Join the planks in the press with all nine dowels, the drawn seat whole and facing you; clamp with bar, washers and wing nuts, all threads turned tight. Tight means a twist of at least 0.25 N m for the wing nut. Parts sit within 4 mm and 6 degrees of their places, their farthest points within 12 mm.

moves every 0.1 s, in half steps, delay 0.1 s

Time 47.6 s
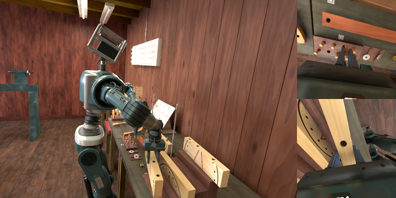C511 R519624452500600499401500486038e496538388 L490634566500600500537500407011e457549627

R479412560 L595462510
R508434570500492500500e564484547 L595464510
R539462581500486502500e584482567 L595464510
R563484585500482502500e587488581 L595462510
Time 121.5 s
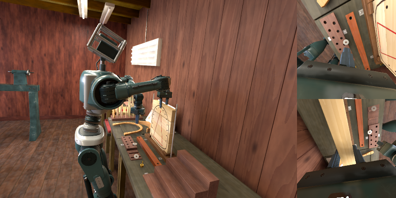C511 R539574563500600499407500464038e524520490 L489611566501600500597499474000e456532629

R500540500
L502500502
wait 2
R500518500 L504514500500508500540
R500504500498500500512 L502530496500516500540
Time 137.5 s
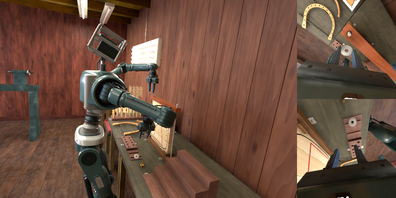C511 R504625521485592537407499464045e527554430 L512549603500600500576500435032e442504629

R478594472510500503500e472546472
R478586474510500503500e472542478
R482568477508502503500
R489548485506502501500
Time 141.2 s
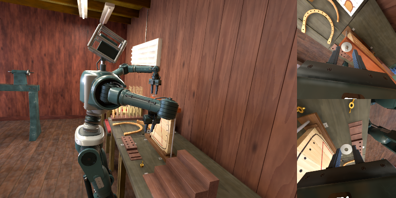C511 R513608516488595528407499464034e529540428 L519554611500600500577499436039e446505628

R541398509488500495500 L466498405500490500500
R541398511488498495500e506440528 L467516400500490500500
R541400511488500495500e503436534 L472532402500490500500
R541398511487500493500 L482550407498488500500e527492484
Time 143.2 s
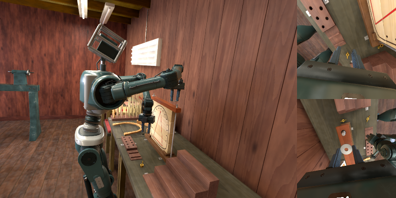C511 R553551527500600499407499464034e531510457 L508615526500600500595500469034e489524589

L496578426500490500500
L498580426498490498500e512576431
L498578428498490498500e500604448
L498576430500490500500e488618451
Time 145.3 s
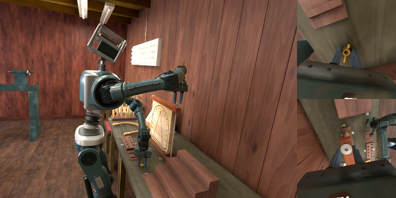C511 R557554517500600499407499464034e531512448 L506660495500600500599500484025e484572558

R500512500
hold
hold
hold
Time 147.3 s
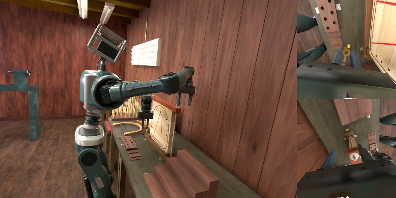C511 R567554503499600501404499474068e530515439 L505608542501600499600499502022e477539611

R516600481e502538480 L501428582500492500500
R506604496e503538488 L503428582500492500500
R500606502e503540494 L505428584502492500500
R500608502 L507428584502490502500
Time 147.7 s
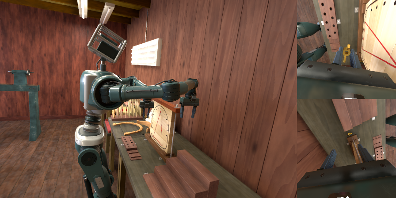C511 R571574498499600500402499478068e531523434 L505592560501600499600499508022e465531623

R498606502 L507430582500490502500
R498606504502500500500 L509428584500490500500
R495608506 L509428586502492500500
R493606507 L509428584502492500500
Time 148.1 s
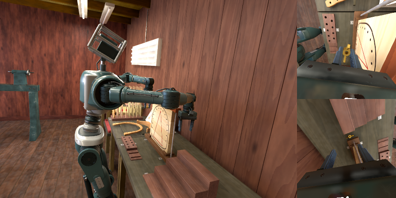C511 R571594498499600500402499478068e531532435 L507579575500600500599500514022e453525630

R489604511 L509430582500490500500
R485604513 L511428583500490500500
R481596518 L511430581502492502500e478474504
R483588517 L511434577502492500500e484474501
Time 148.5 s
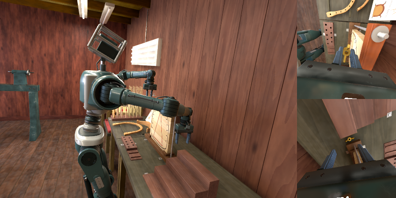C511 R569617500499600501403499478068e532543438 L509563593501600499598500521022e445520633

R484582519 L507446562500494500500
R486572519 L504466542500496500500
R491558513 L502482522
R497542506 L501494508502498500500
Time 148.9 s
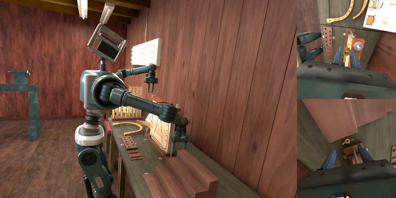C511 R566637504499600500403500478068e531552444 L510550608500600499597500526022e443517634

R498520502
R498508500
hold
hold
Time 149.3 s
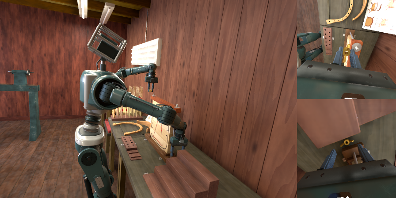C511 R565643505500600501403500478068e531555446 L510549609500600500596500527022e443516634

hold
R500518500 L522502504
R498538500 L543506508
R498556500500498502500 L547512512
R500560500 L535516513
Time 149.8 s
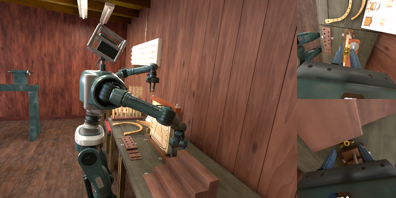C511 R565646505500600501403500478068e530557447 L515550610500600500596500527022e446516632

R498556502 L519516512
R500548502 L505514510
R500538500 L501510508
R500526500500502500460 L500508504
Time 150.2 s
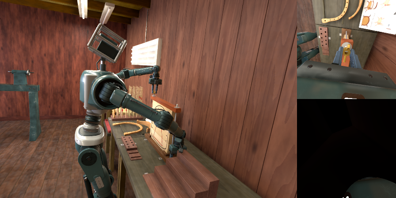C511 R565658505499600501403499477068e528564452 L520553612500600500596500527022e449517631

R500512500500502500460 L500508502
R498506498500500500460 L500510500
R494506499500500500490
R496506498500500500490 L500502498
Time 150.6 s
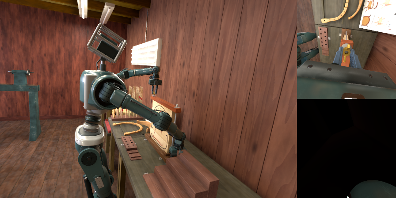C511 R565661505499600501403500477058e527565454 L520555612501600500596500527022e449518631

R496506498500500502490
hold
hold
hold
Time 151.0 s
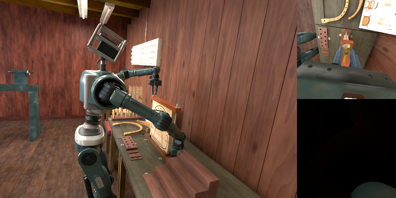C511 R565661505499600501403500477057e527565453 L519555612501600500596499527022e449518631

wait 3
R496486498 L500510500
R498460498 L500518500500508500500
R502430500 L500516500500546500500
R502414500 L500510498500586500500
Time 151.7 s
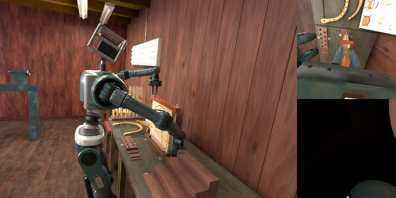C511 R565659505499600501403499477057e528563451 L520556612500600500597500526022e449519632

R506408496498498500500e516442471 L500510498500608502500e500504500
R511404489 L500510498500614502500e500504500
R517404483 L500510498500614502500e502506500
R520400476 L500510498500614502500e498510502
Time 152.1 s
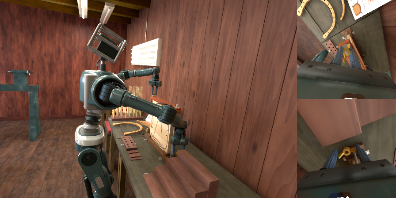C511 R566638504500600501403500477057e531552445 L520556612501600500590499457022e449519632

R520394476 L500510498500616502500e498510502
R518394480 L500510498500606502500e504506500
R515394487500500500500 L500510498500568502500
R513392487 L500510498500528502500
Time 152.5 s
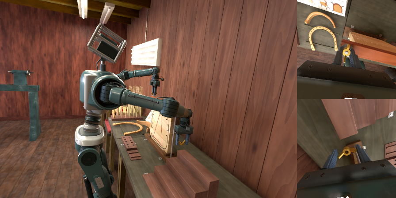C511 R569619500499600501403499477057e532541437 L520556612501600500540500408022e449520632

R507392491
R506392496
R502394498498500500500
R502390498
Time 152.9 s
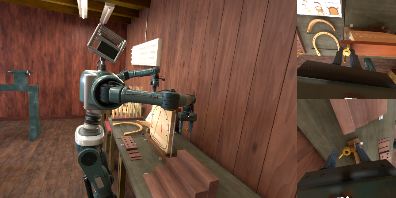C511 R571593498499600501403499477057e531532434 L520556612501600500520500402022e449521632

R502392500
R500394502e495448508
R498392504500498500500
R493396507500496500500
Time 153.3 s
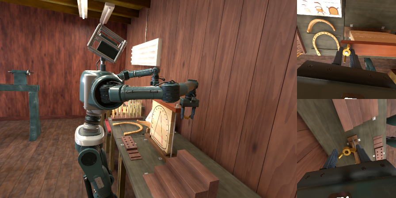C511 R571570498499600501403499477057e530522434 L520556612501600500520500402022e449521632

R472414524500490500500
R451438542498486500500
R452468544498486500500
R463490533500488500500
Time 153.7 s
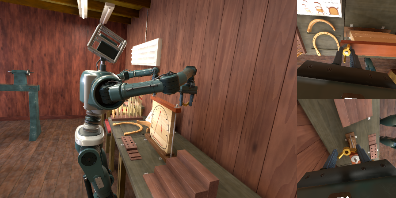C511 R566551503499600501404499471057e529513438 L520556612501600500520500402022e449521632

R479500518
hold
hold
hold
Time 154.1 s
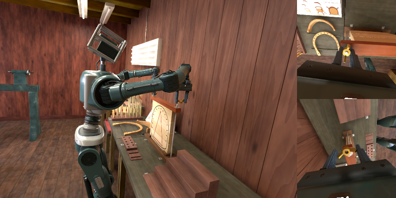C511 R560550507499600501406499466057e530512440 L520556612501600500520500402022e449521632

hold
hold
R504502502
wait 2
R500500500
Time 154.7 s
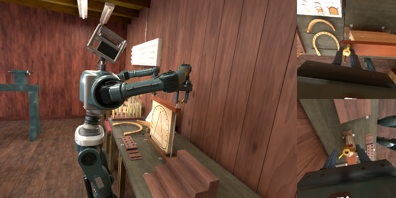C511 R561550507499600501406499466057e530512441 L520556612501600500520500402022e449521632

hold
R498500502
R492502521
R483506540
R484512544
R487516533
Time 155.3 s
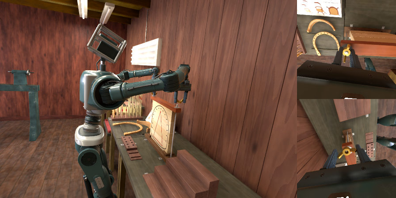C511 R559551511499600501406500466057e530512444 L520556612501600500520500402022e449521632

R493516517
R498514504
R500512498
R500508496
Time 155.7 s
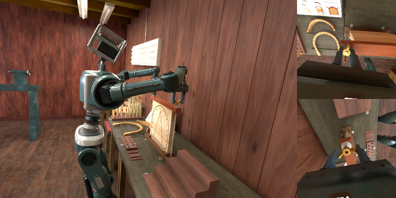C511 R557554516499600501406500466057e531513446 L520556612501600500520500402022e449521632

R500508498
R502510500
hold
hold
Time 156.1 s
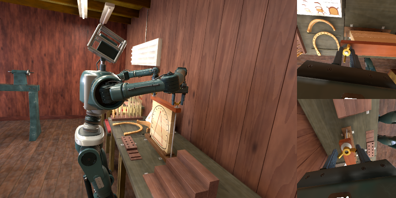C511 R557556516499600501406500466057e531514446 L520556612501600500520500402022e449521632

hold
R500510500
R500518500500508502500
R500516500500546502500
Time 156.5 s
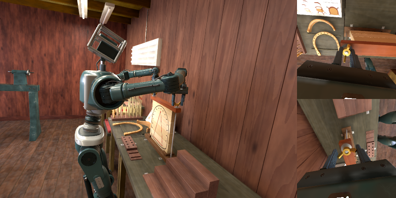C511 R557557516499600501406500467057e531514446 L520556612501600500520500402022e449521632

R500508498498586502500e498492498
R498508498498608504500e496484498
R498508500498614504500
R498508500499614506500
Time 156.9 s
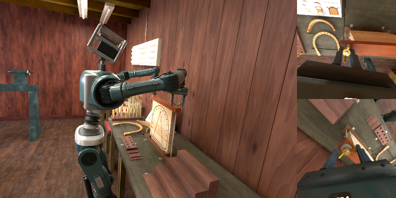C511 R557558516500600501404500526057e531513445 L520556612501600500520500402022e449521632

R498508500499614506500
R498508502501614506500
R498508502501608506500
R498508502500570504500
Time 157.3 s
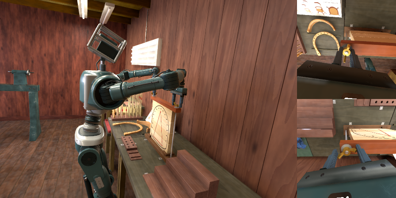C511 R556558516500600501453500588057e530511445 L520556612501600500520500402022e449521632

R500508500500528504500
hold
hold
R500508500502500502510 L500510498500500502510
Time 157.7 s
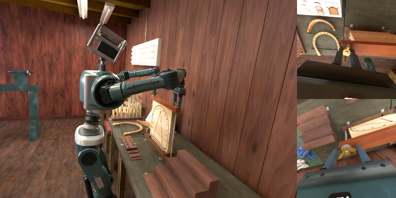C511 R556558516500600500472500596057e530510446 L520556612501600500520500402022e449521632

R500508500502500502509 L500510498500500502509
hold
hold
R500478500498500500500 L500480502
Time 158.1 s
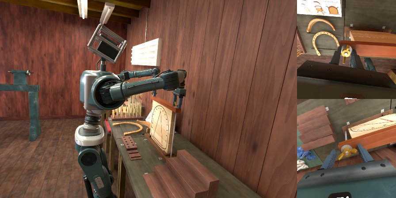C511 R557559516499600501473499596066e530511445 L520558612500600500520500402031e449521632

R504446502496500498500 L500446502
R500438498496494498500 L506436496500492500469
R489462487498486498500 L509460483500478500500
R482488477500478500460 L514488473500468500500e515480487
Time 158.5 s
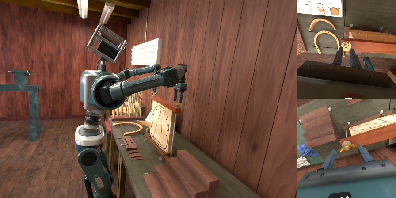C511 R557550516499600499471501596066e529507447 L520549612500600500522500403022e451517630

R478500472500476500460 L519500468500464500500e515482487
R482502475500476500460 L516502475500464500500
R489502489500476500460 L507504487500464500500
R498504498500474502460 L500514498500464500500
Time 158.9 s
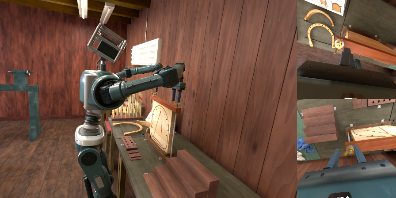C511 R552549511500600499454501589040e528507442 L523548606500600500549500413000e454514628

R500502502500476500465 L496530500500466500500
R500500500500476500500 L484534495500466500500
R500500500500476500500 L463518491500464498500
R500510500500476500500 L450504502500464498500
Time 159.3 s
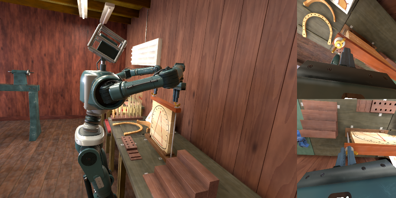C511 R552549511499600499438501579004e528508441 L521553605500600500569500428000e453516629

R496528502500476500500e502508498 L450500526500464500500
R489532515500476500500 L464500547500464502500
R481520532500476500500 L485500559500464500500
R486506547500476500500 L511502559500466500500
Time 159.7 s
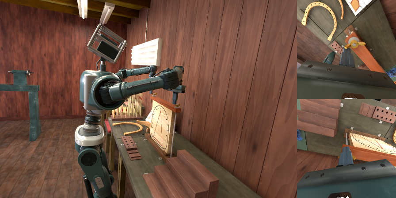C511 R551554513500600499425500566000e529509441 L512553611500600500586500449000e444518633

R507502556500476500500 L534502551500466500500
R532502551500476500500 L553502532500464500500
R553502534500476500500 L563502507500464500500
R561502509500476500500 L558502477502464500500e554486471
